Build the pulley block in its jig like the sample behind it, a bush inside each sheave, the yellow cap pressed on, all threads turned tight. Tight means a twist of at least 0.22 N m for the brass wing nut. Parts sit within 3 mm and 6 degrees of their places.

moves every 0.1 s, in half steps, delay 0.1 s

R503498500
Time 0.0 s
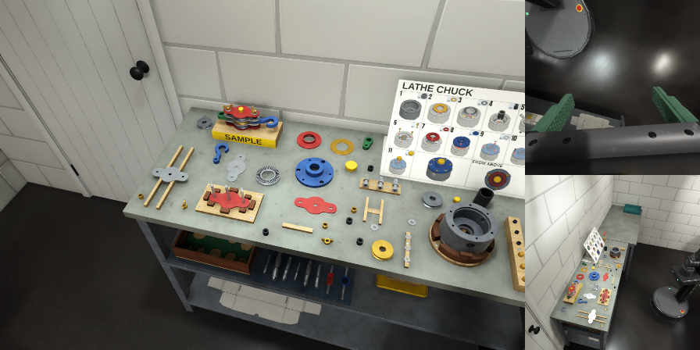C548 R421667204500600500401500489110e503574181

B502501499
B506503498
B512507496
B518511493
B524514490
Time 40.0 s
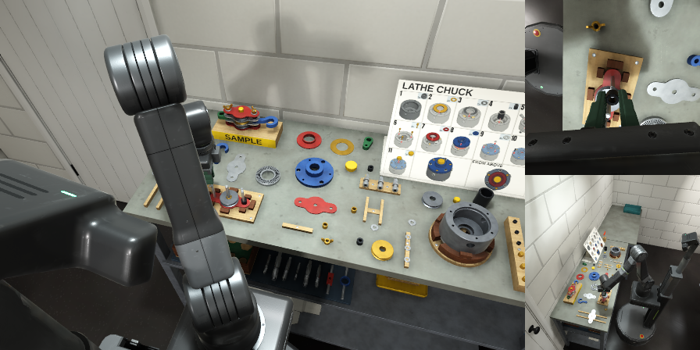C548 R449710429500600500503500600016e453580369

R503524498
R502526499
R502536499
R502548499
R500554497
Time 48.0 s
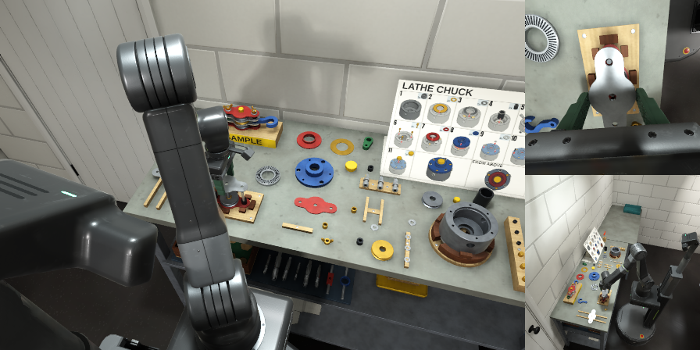C548 R461712425500600500471500404065e457580370

R500528497500500500500
R500536497
R502542499
R502540499
R500530497
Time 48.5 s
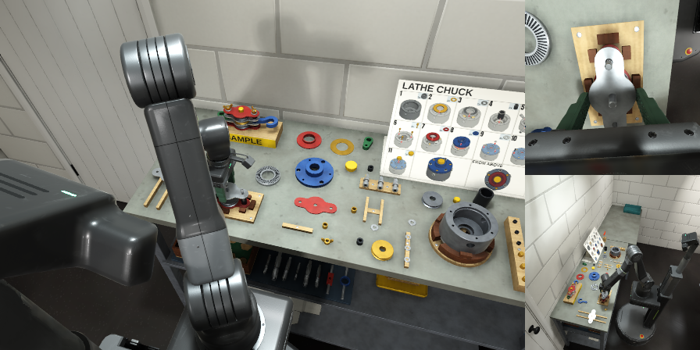C548 R461723425500600500471500404065e455585378

R500520497
hold
R502500499
hold
hold
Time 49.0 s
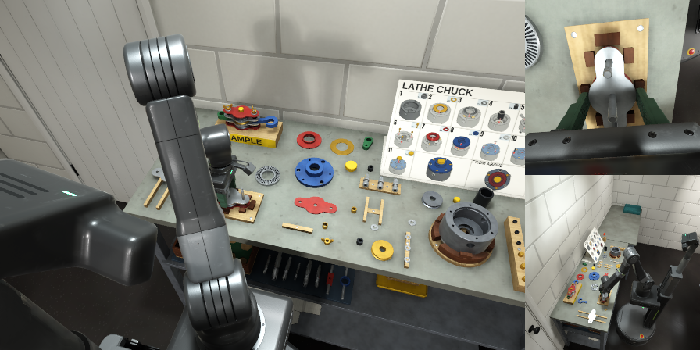C548 R461726425500600500471500404065e454586381

R499500498500500500513
hold
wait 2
R502496499
R502478499
R500458497
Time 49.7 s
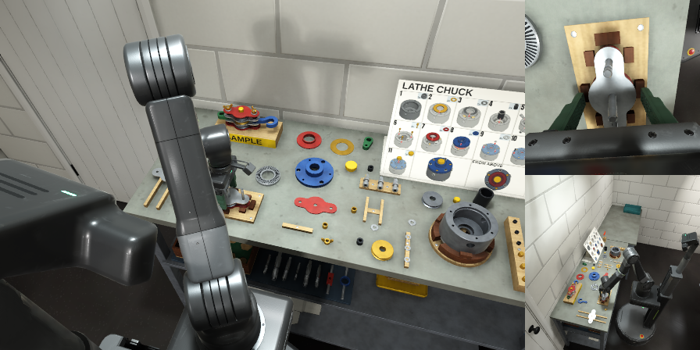C548 R460724426500600500471500404078e455585379

R500436497
R506424495500500500494
R534436485
R564460475500500500486
R584486469
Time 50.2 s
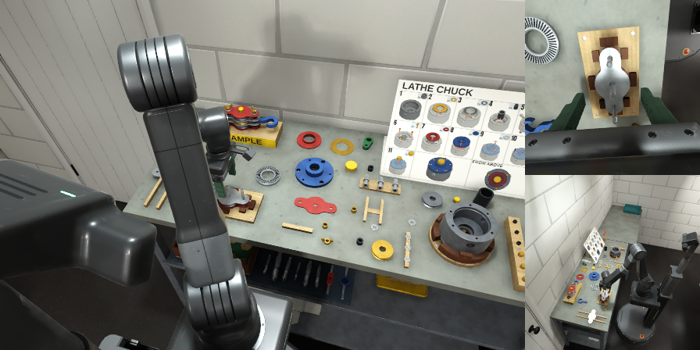C548 R467708423500600500471500404064e461578365

R592502466500500500492
R595510463
R597512462499500498492
R598510464
R596510465500500500492
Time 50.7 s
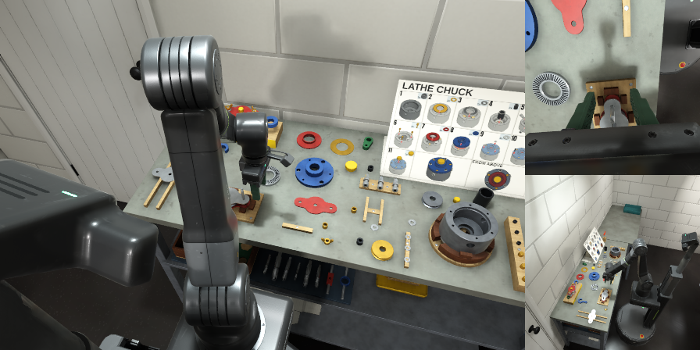C548 R493710414500600500471500404048e471577363

R595512463
R597512462500500497493
R595514463
R594520465499500498497
R584534469
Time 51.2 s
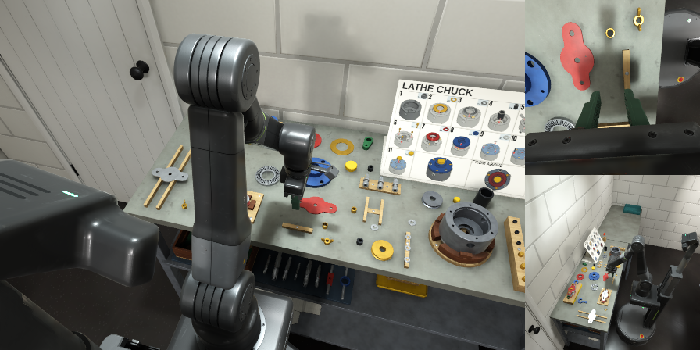C548 R517713405499600500470500404030e484579365

R572544473
R550540480
R530530487
R514516495
hold
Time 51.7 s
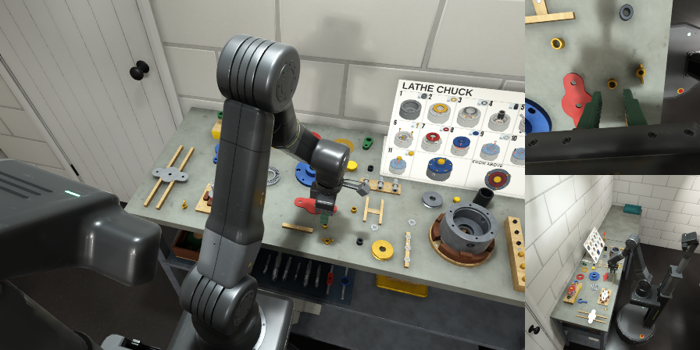C548 R532723400499600499471499404030e495585372

hold
hold
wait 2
R497498500
hold
hold
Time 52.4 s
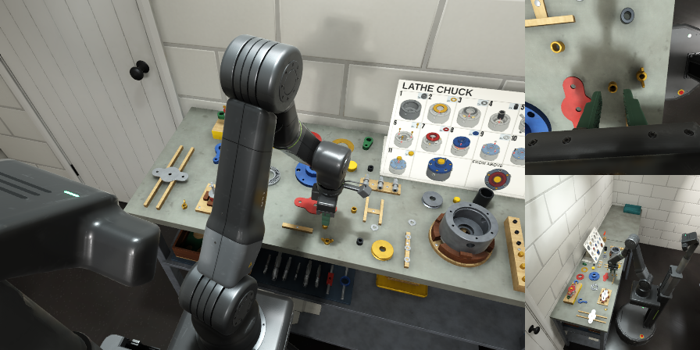C548 R532723400500600500470499404030e495584372

hold
R498514497
R496530498
R497538500
R497538500
R499530498
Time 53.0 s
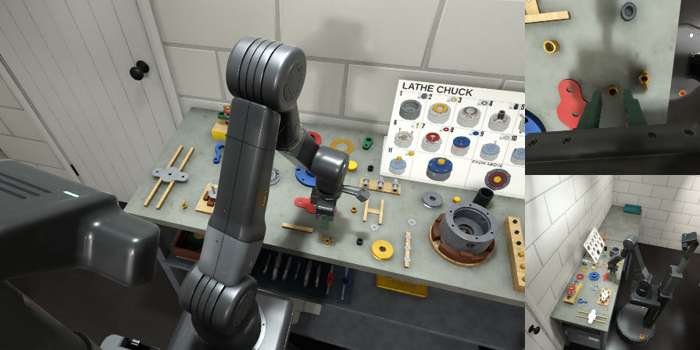C548 R531731400500600499470499404030e498589378

R499518498
R499508498
hold
hold
R499498498502500499478
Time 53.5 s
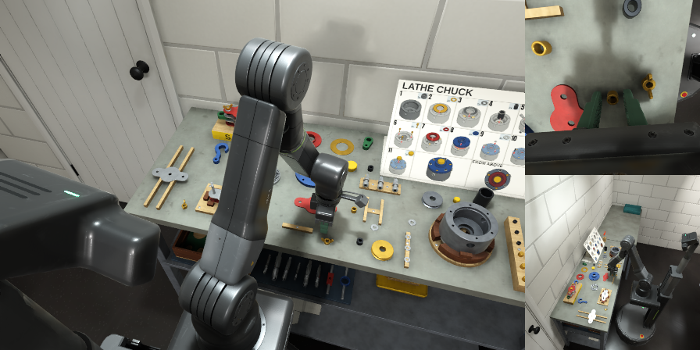C548 R531733400500600500470500404030e500590380

hold
R499500498500500500500
hold
hold
hold
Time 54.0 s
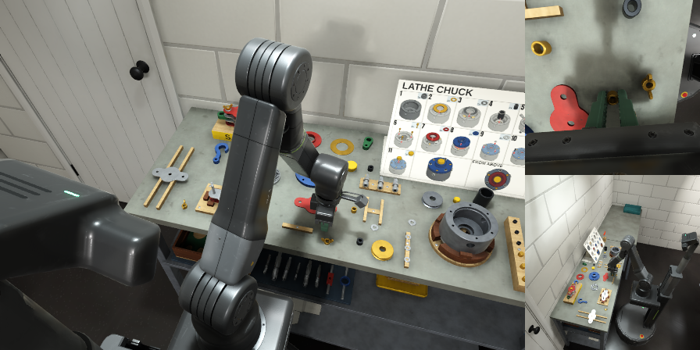C548 R531734400500600500470500404015e500590380

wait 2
R499476498
R494452499
R482428503
R466418511
R440430520
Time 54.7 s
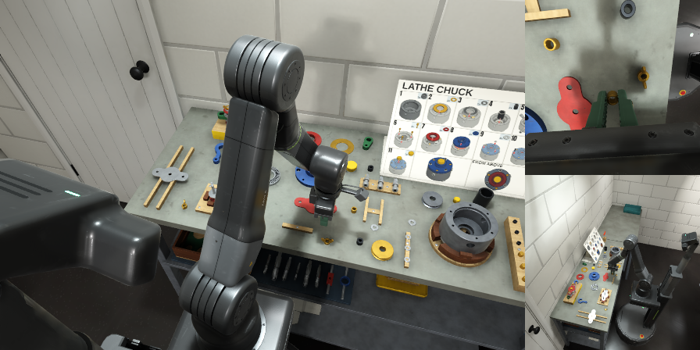C548 R529722401500600500470500404015e491582369

R419450529
R407468533
R404480535
R402486536
R401488535
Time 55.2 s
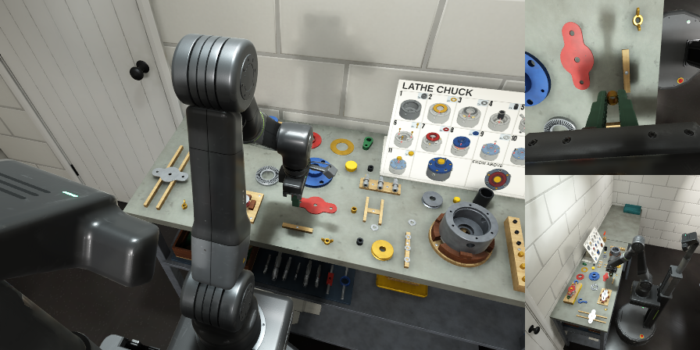C548 R503711410501600500470500404015e475577363

R401488535
R402488536
R402488536
R402490536
R404496535
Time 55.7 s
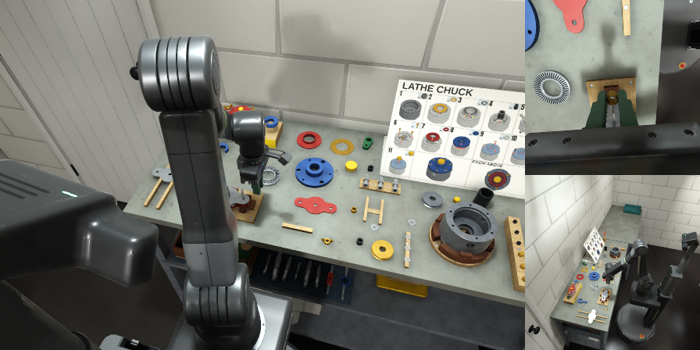C548 R479708418501600500470500404015e464577363

R411502532
R434506525
R458506517
R480504507
hold
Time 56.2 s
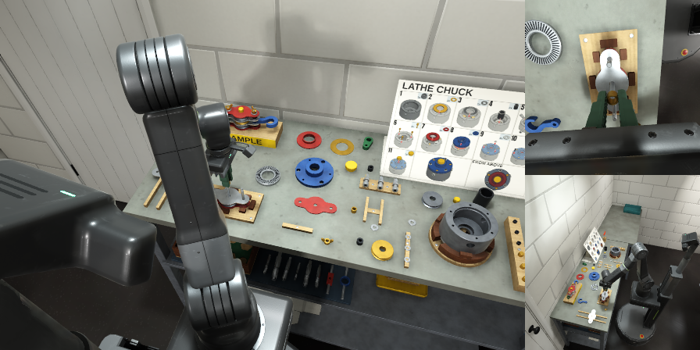C548 R461709425500600500470500404015e458579366

R500500497
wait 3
R502500499
R504500499
hold
hold
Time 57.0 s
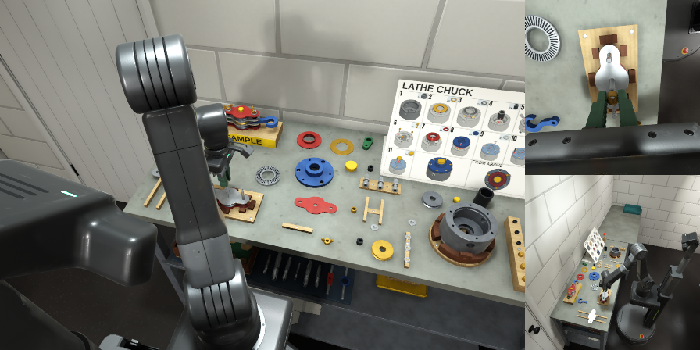C548 R461709425500600500470500404015e458579367

hold
R499508498
R499520498
R499526498
R500530500
R502540499
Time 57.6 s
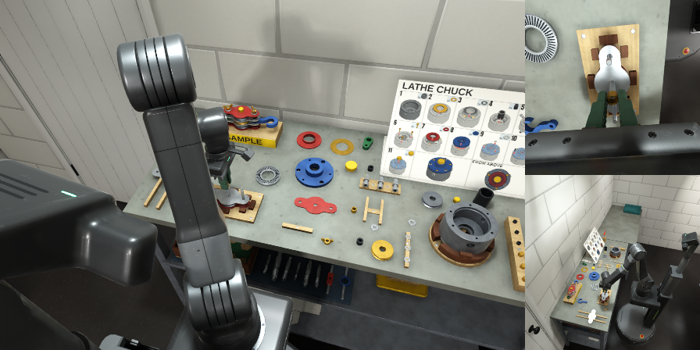C548 R461714425500600500470500404015e457581371

R500550497
R500542497
R500528497
R502512499
R502502499
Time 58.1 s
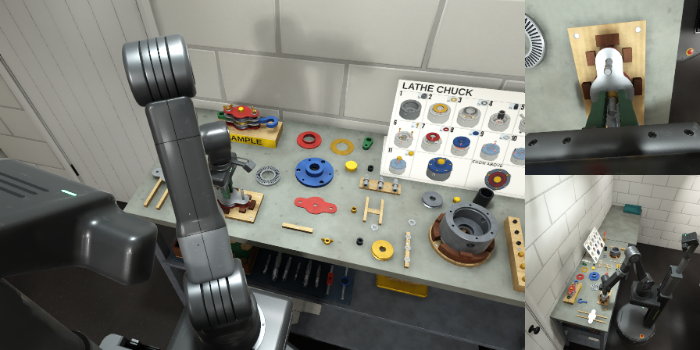C548 R461724425500600500470500404015e455585379

hold
hold
R500500497500500500513
hold
hold
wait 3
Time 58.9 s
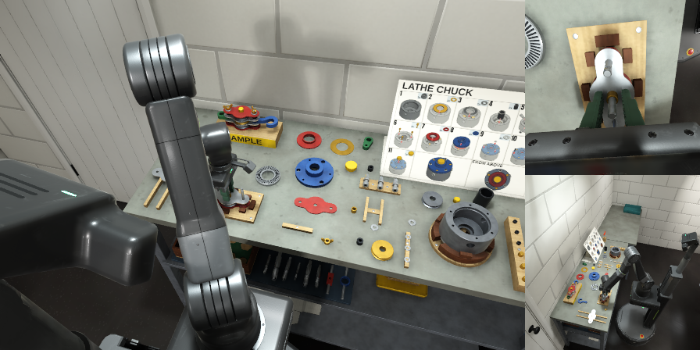C548 R461724425500600500470500404028e455585379

R500490500
R500474500
R502454499
R500436497
R519434488500504500504
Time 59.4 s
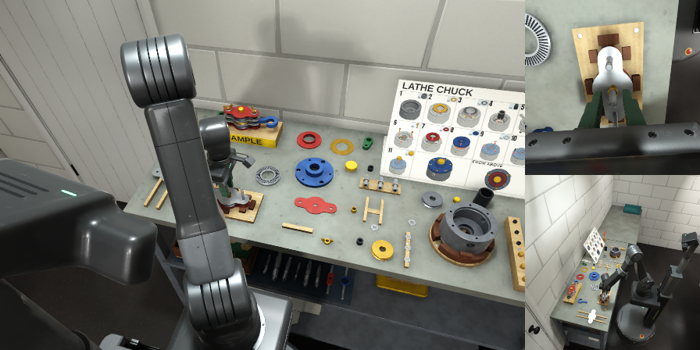C548 R461715425500600500470500404028e457581371

R549448476500508500500
R578470464500510500509
R593492457500512500500
R599504455500514500508
R601508454500514500500
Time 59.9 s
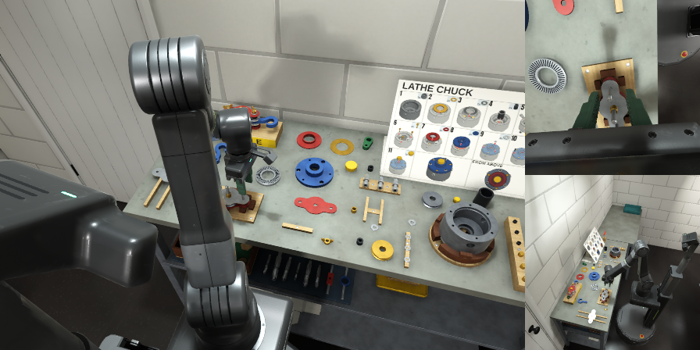C548 R484708415499600500460500409042e466576361

R600508453499514498504
R600508453500514497500
R599506455500514497505
R601506454499514498500
R601508454500514500505
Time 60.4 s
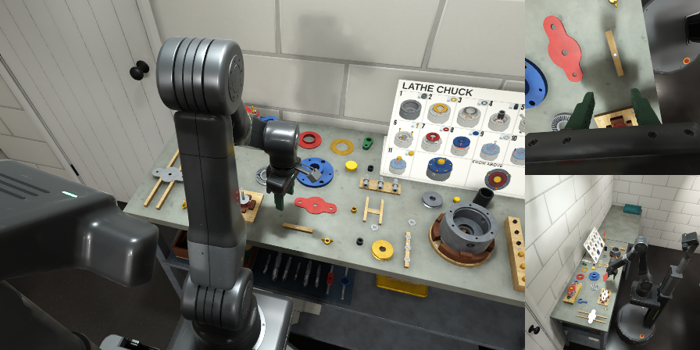C548 R511710403499600500448500415056e477576360

R600508453500514500500
R598508454499514498505
R599508455499514498500
R601508454499514498505
R601508454500514497500
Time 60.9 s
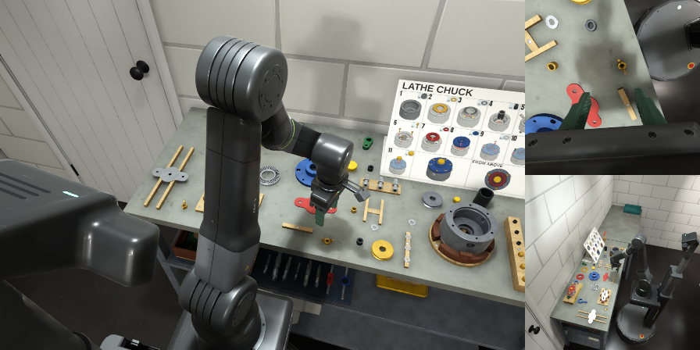C548 R536712392499600500438499422066e492579360

R599508455500514497504
R599512455499514498500
R595522456499512498500
R586536461499512498500
R567542469499510498500
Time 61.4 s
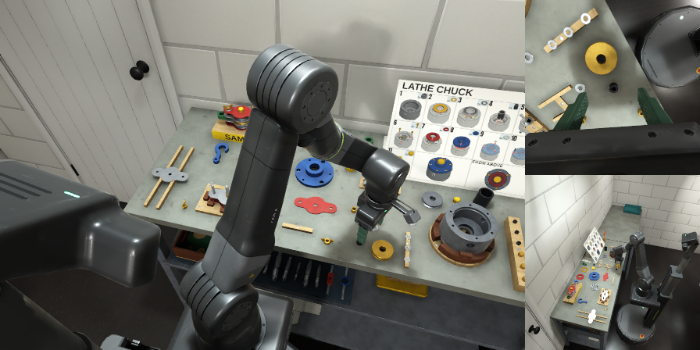C548 R564719380499600500428500431070e510585360

R544538479499506498500
R523524490500502497503
R505510496
R499500498
hold
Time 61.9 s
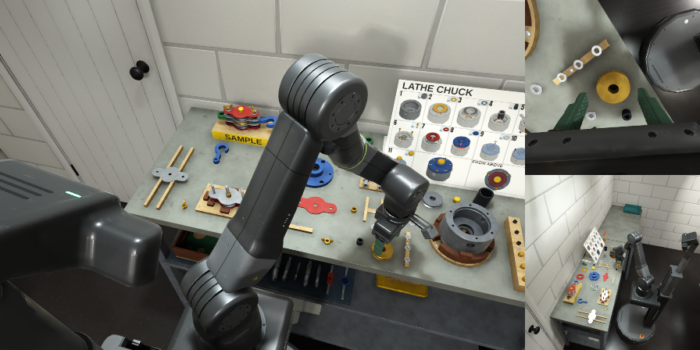C548 R568723378500600500427500432073e517589361

hold
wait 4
R496498501
R494498502
hold
hold
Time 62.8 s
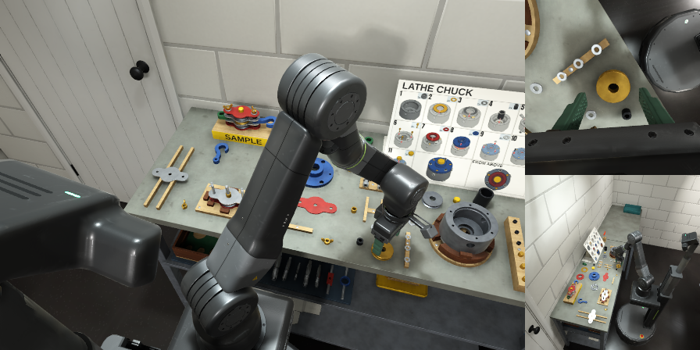C548 R568723378500600500427500432073e516589362

hold
R496516498
R494532499
R496540501
R497538500
R497530500
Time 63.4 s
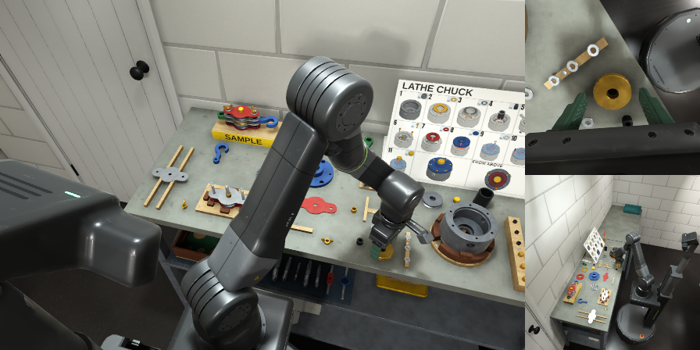C548 R568731378500600500427500432073e521593365

R497518500
R497506500
hold
hold
R499500498500500500475
hold
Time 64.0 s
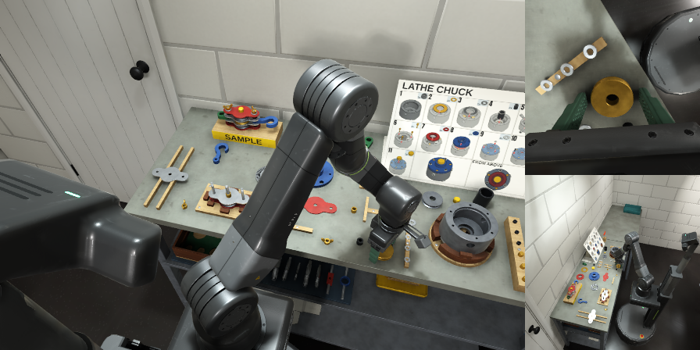C548 R568734378500600500427500432073e523595366

hold
hold
R497498500
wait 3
R497474500
R496448501
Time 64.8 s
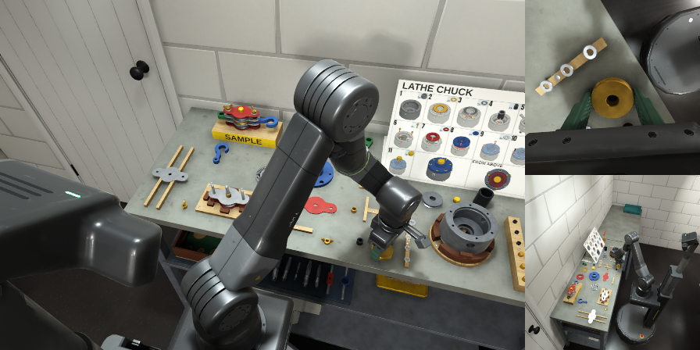C548 R568732378500600500427500432057e522594365

R480422507
R461412514
R435426527
R413452538
R404474545
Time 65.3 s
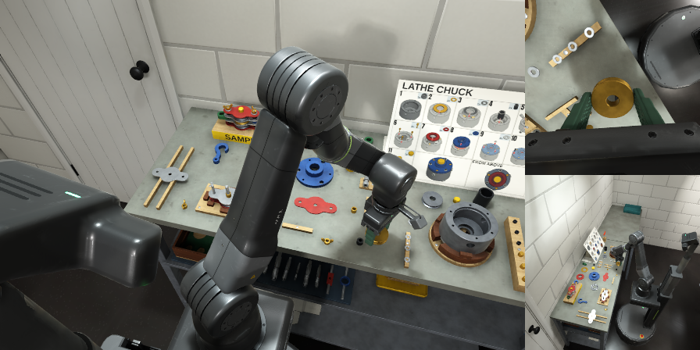C548 R554714384500600500427500432057e503582359

R401486545
R398490544
R396490545
R396490545
R398492544
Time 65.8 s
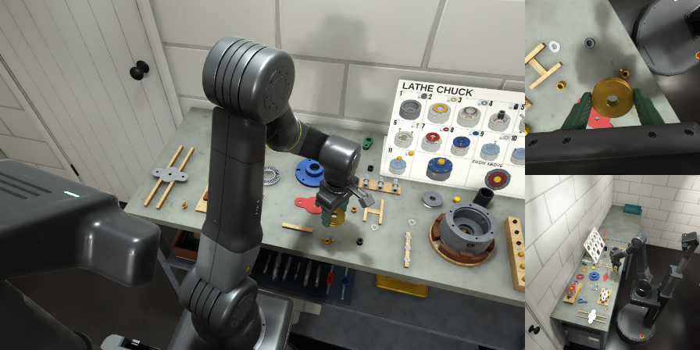C548 R530711395501600500427500432057e486578359

R398492544
R399490546
R398492544
R396492545
R398490547
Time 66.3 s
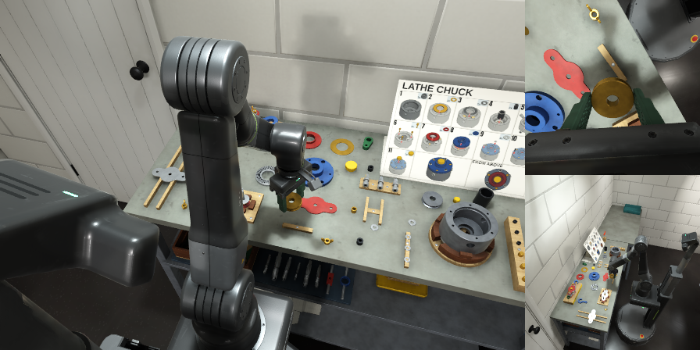C548 R502709407501600500427500432057e473576359

R399490546
R399492546
R399494546
R401498545
R408504541
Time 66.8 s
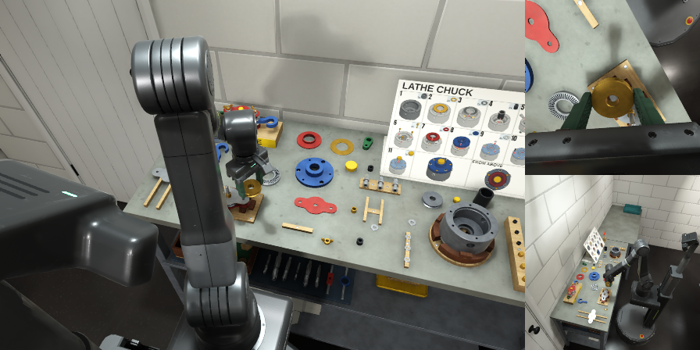C548 R472707420501600500427501432057e462577362

R430506533
R454506522
R478504511
hold
hold
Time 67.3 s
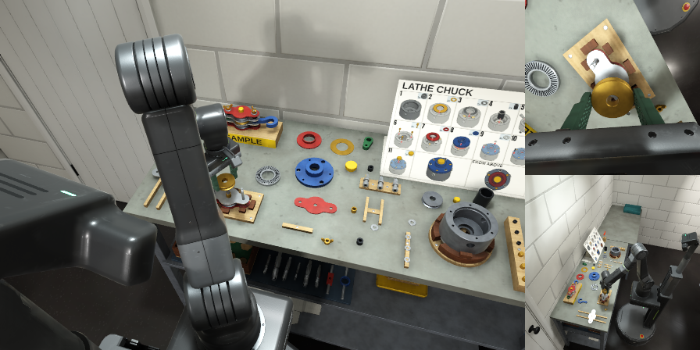C548 R460709425500600500427500432057e458579367

hold
R500498497
hold
R502498496
R503498498
R503498498
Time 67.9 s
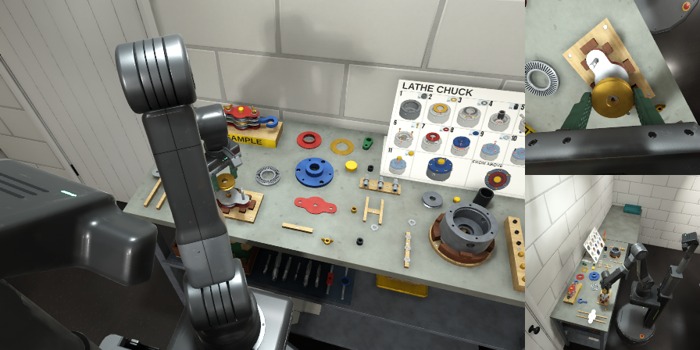C548 R461709425500600500427500432057e458579366

hold
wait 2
R502508499
R502518499
R502522499
R500522497
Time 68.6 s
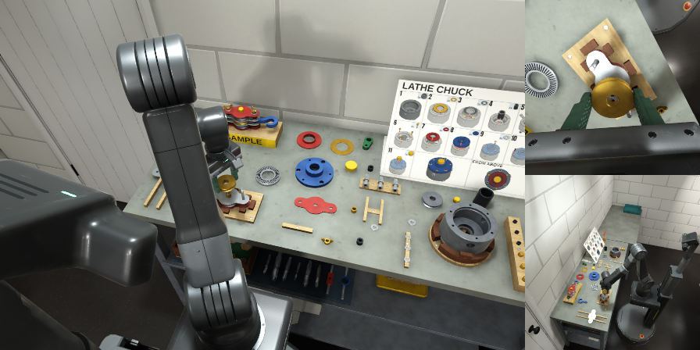C548 R461712425500600500427500432057e457580369

R500528497
R500536497
R502532499
R500524500
R500520497
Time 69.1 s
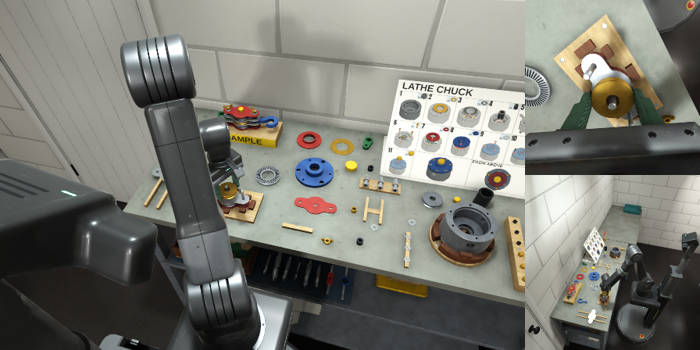C548 R461721425500600500427500432057e455584377

R500518497
R500510497
hold
hold
R502498499
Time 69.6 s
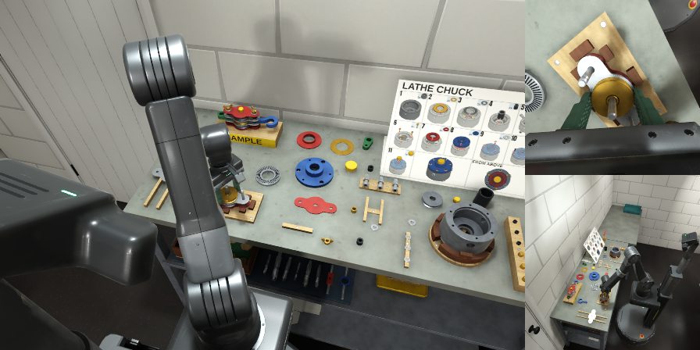C548 R461724425500600500427500432057e455585379

hold
hold
hold
R500498500
hold
hold
hold
R502500499500500500513
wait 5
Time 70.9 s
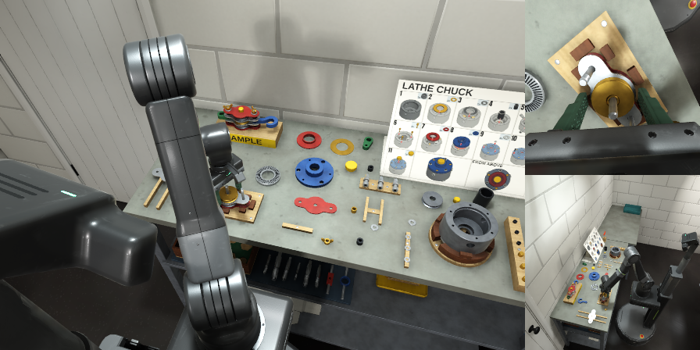C548 R461724425500600500427500432070e455585380

R500490497
R500474497
R500452497
R500432497
R496434515500512500492
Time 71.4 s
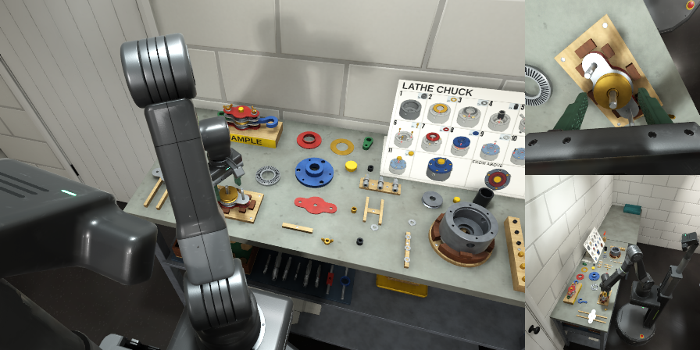C548 R461715425500600500427500432070e457581371

R488454547500530500500
R482478576498544501483
R479500591498552501500
R477514595500556500491
R477518595502558499500
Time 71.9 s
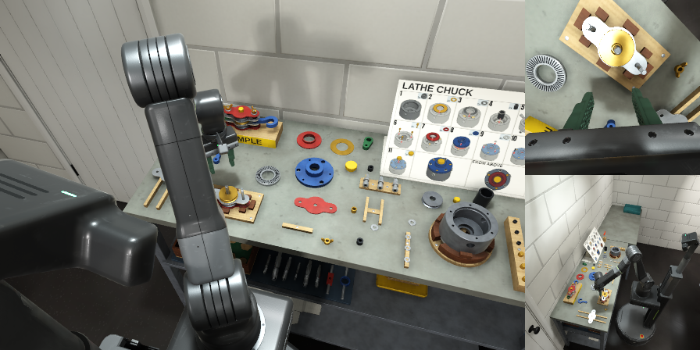C548 R456710445500600499406500467044e454586380

R477518592500558500491
R477522592501558502500
R479530588503554500497
R481540577503546500500
R484542559500536500500
